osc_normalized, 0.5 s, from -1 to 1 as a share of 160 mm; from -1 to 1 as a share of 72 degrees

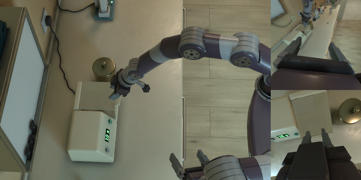R 650 -265 152, 45 -6 -89, -3 -100 6, 39. L 365 64 295, 40 -85 -33, -90 -30 -32, 94. Camera 455 665 1721, 6 -51 -86, -100 -6 -3

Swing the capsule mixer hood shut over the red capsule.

[-0.281, 0.002, 0.315, -0.001, -0.002, 0.001, -1.00, -0.002, 0.001, 0.001, 0.000, 0.000, 0.000, -1.00]
